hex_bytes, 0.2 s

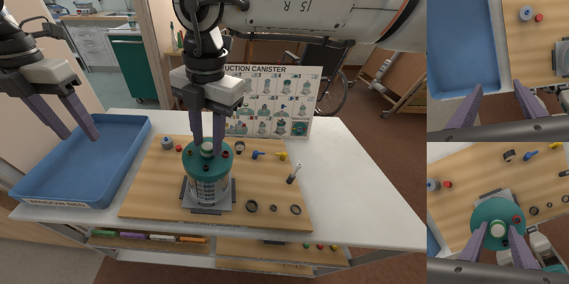R -14 276 268, 0 100 0, 83 0 -56, 44. L -325 261 289, 0 100 0, 100 0 -7, 64. Base. Head 3 45. Camera 505, 0 71 71, 100 0 0

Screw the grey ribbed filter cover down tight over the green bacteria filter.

8168207807FE7FF7E4A8F86B84585A7FF7FF7AA801800800800800800
